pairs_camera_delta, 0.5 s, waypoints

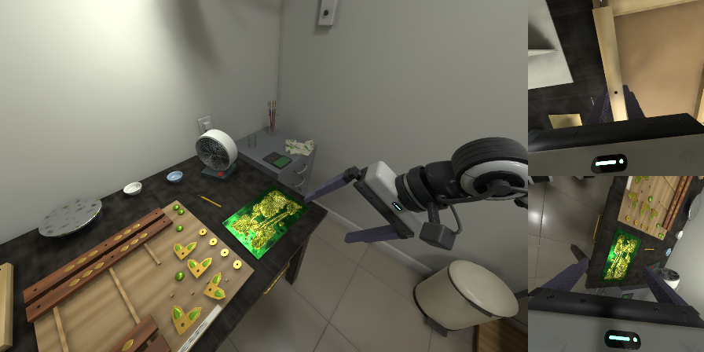R 158 98 418, -46 42 78, -71 -70 -4, 128. L -751 453 298, 1 75 66, -72 -45 52, 33. Base. Camera 594, 0 -76 -65

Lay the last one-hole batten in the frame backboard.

R: position x=+0 y=+0 z=+0 | L: position x=+0 y=+11 z=+10 rotation rx=-0.6 ry=-0.4 rz=+0.4 grip=-10 | base forward=+0 left=+0 turn_left=+0.0
